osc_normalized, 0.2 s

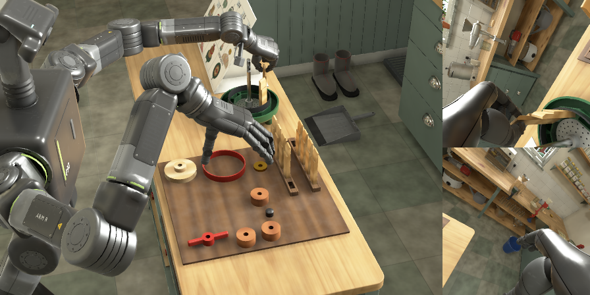R 458 -204 514, 7 -5 -100, 99 9 7, 96, tips 15 -12 123, 21 106 124, 4 106 125, -13 107 122, -28 104 102. L 520 636 182, -4 41 -91, -100 -7 2, 0, tips 15 -36 124, 17 -54 125, 6 -45 62, -10 -43 56, -22 -42 51. Base. Camera 502 -1255 1357, -5 79 -62, 100 4 -4

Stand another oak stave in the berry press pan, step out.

[0.003, 0.001, -0.001, 0.000, 0.000, 0.000, -1.00, 0.000, 0.000, 0.000, 0.000, 0.000, 0.000, 0.000, 0.000, 0.000, 0.000, 0.000, 0.000, 0.000, 0.000, 0.000, 0.002, 0.001, -0.002, 0.000, 0.000, 0.000, 1.00, 0.000, 0.000, 0.000, 0.000, 0.000, 0.000, 0.000, 0.000, 0.000, 0.000, 0.000, 0.000, 0.000, 0.000, 0.000, 0.000, 0.000, 0.000]
